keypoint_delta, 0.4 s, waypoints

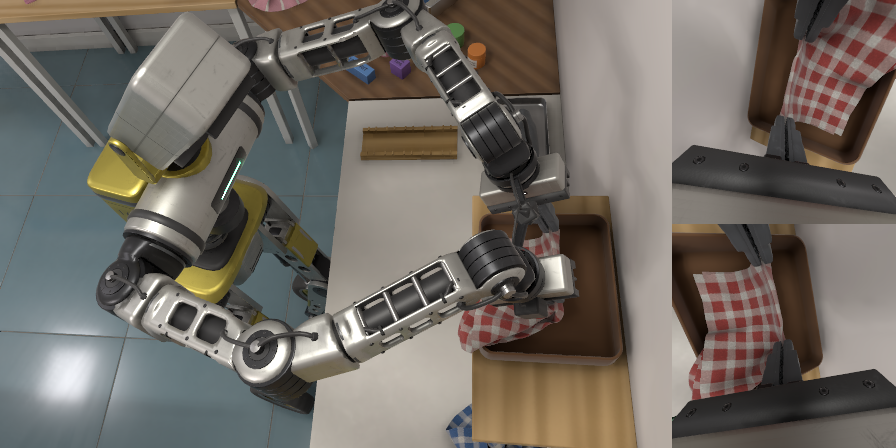R 162 840 300, 46 88 11, 89 -45 -9, 2. L 174 841 414, 42 88 -21, -89 45 10, 2. Base. Camera 1222, -15 88 46, 98 17 0

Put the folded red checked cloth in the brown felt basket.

R516509500502500500494504500 L521509500502500500494504500 B500500500
